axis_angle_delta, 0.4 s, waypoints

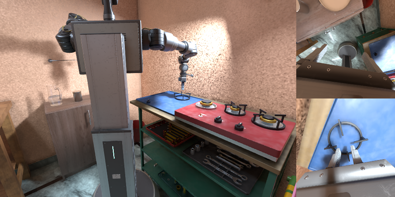R 529 -567 109, -1 0 -100, -99 15 1, 32. L 585 187 391, 0 0 -100, 0 -100 0, 110. Base. Camera -816 -188 436, 95 -2 -30, -3 -100 -2

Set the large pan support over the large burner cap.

right position: 0.0 -0.1 -0.3; rotation: -0.61 -0.79 0.09 0.4
left position: -0.1 -0.1 0.1
base: 0.0 0.0 0.0
